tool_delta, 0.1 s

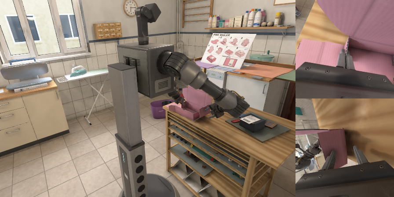R 444 681 1217, -34 66 67, 48 74 -48, 54. L 293 716 1474, 52 78 36, 57 0 -82, 2. Base. Camera 1609, -2 40 92, 100 6 0

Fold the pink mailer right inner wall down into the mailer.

R507466519499499501505 L496501504499497501498 B500500500
